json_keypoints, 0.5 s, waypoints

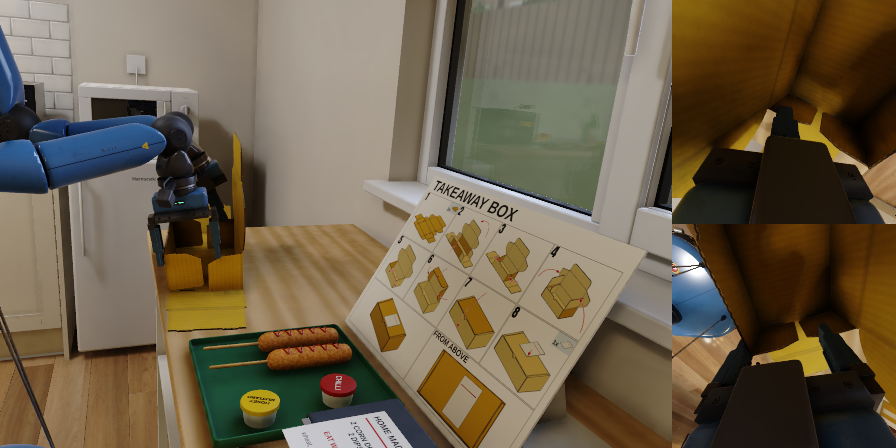R 486 -96 75, 14 -2 -99, 98 -15 14, 94. L 587 144 86, 46 0 -89, -89 1 -46, 0. Base. Camera 373 -1096 417, 36 89 -26, 93 -36 7
{"right": {"points": [469.1, -93.5, 193.8, 430.4, -87.6, 66.8, 541.8, -105.3, 83.2]}, "left": {"points": [532.8, 143.8, 193.3, 578.6, 143.9, 81.9, 596.4, 143.7, 91.0]}, "base": [0.0, 0.0, 0.000]}

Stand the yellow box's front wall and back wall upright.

{"right": {"points": [490.7, -101.2, 180.2, 446.9, -97.8, 54.9, 559.9, -107.1, 67.0]}, "left": {"points": [532.9, 140.8, 180.7, 576.4, 143.2, 68.4, 594.3, 144.3, 77.2]}, "base": [-0.2, 0.0, 0.000]}
